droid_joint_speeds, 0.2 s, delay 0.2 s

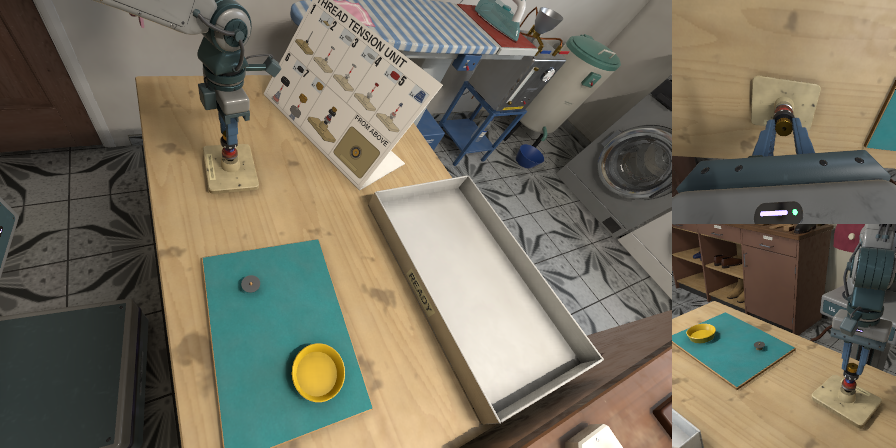R joints -25 37 4 81 -3 62 13, 583 270 113, 1 0 -100, 29 -96 0, 24. Torso joints 436. Camera 562 -274 598, 32 49 -81, 94 -24 23

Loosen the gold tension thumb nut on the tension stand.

[0.31, 0.06, 0.49, -0.02, -0.35, 0.06, -1.94, 0.88, 0.000]
